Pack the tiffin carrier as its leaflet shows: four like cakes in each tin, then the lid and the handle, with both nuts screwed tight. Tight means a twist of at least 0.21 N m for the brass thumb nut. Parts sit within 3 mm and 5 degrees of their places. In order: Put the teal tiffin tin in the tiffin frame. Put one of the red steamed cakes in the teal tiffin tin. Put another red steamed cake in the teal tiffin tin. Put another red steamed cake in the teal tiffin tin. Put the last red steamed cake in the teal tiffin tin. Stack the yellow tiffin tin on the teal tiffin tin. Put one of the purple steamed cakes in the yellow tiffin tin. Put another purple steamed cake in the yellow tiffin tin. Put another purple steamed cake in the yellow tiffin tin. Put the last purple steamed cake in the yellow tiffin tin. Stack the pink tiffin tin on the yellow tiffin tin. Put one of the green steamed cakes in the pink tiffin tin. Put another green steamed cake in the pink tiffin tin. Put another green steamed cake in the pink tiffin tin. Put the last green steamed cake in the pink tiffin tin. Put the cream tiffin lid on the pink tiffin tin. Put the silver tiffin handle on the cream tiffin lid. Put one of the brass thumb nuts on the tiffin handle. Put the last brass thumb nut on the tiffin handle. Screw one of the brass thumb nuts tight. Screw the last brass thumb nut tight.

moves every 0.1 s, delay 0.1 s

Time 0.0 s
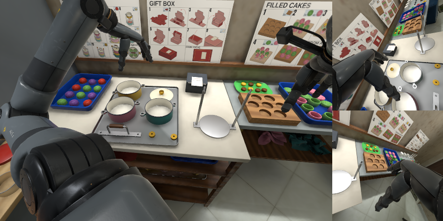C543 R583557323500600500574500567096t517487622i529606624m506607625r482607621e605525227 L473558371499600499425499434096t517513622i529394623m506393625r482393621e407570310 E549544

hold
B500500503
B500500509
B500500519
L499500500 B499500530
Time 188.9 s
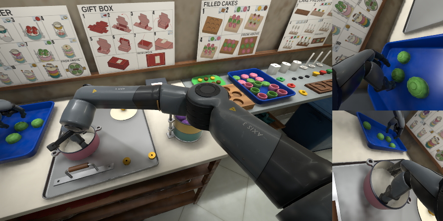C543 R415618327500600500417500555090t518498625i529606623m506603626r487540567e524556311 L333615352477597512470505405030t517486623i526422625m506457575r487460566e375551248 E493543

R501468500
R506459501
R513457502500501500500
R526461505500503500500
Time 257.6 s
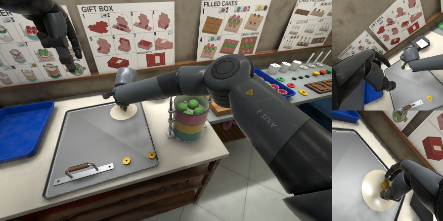C543 R444617379499600500441500581042t517518624i526576625m506576625r487540567e534542315 L447535326500600499536500407031t517486623i526422625m506456575r487460566e385520257 E493543

hold
hold
hold
Rt500503500i500497500m500497500
R500500500t500508500i499491500m500491500
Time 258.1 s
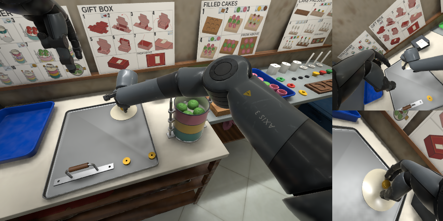C543 R444618379499600500441500581042t517518624i526576625m506576625r487540567e534542315 L447535326500600499535500407031t517486623i526422625m506456575r487460566e385520257 E493543

Rt500512500i499488500m500488500
Rt500502500i500499500m500499500
Rt500508499i500496499m500497499r500500499
Rt501514497i499493498m500494498r500500497
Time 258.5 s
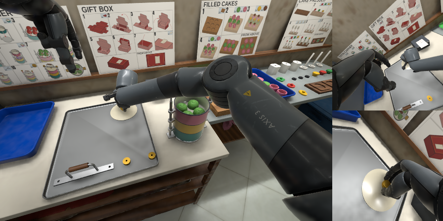C543 R444618379499600500441499581024t517526624i525567625m506567625r487540567e534542315 L447535326500600499536500407031t517486623i526422625m506456575r487460566e385520257 E493543

Rt502518495i499490497m500490497
Rr500500497
R500497500t502516495i499490497m500492497r500500497
R503481499i499490498r500500497
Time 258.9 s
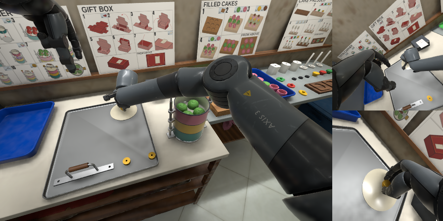C543 R444618379499600500441499581019t517530623i525566624m506565624r487540564e534542315 L447535326500600499536500407031t517486623i526422625m506456575r487460566e385520257 E493543

R507464497r500500497
R518456493r500500497
R529456489e535463497
R534458487r500501498
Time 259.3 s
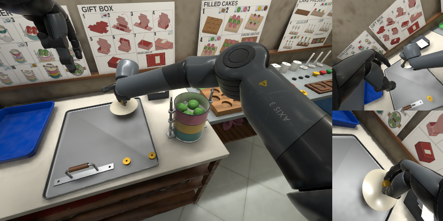C543 R448605378499600500441499581019t517530623i525565625m506565624r487540560e541534315 L447535326500600499535499407031t517486623i526422625m506456575r487460566e385520256 E493543

R534459487
R534459487
R534458487r500501499e536474486 L500500500
R535458486e535476483
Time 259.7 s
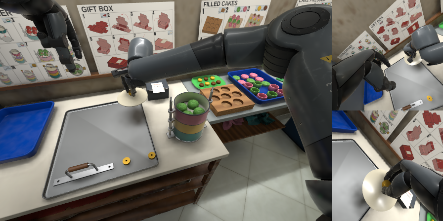C543 R463587372499600501441499581019t517530623i525565625m506565624r487541558e558520312 L447535326500600499535500407031t517486623i526422625m506456575r487460566e385520256 E493543

R535460485e535480482
R538462485e536483480
R540465485
R542470484
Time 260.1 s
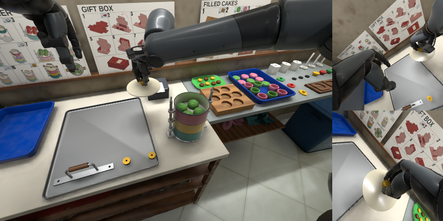C543 R479570367499600501441498581019t517530623i525565625m506565624r487542557e574511304 L447535326500600499535500407031t517486623i526422625m506456575r487460566e385520257 E493543

R544473483
R547476482
R548480481e538500468
R549483481e536503467
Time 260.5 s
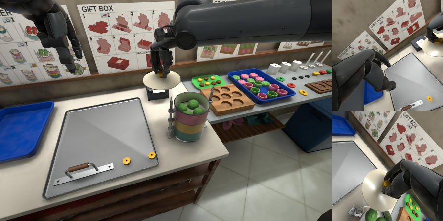C543 R500557358499600501441498581019t517530623i525565625m506565624r487542557e596509289 L447535326500600499535499407031t517486623i526422625m506456575r487460566e385520257 E493543

R548488481e535508467
R543505483
R534525487
R519539493
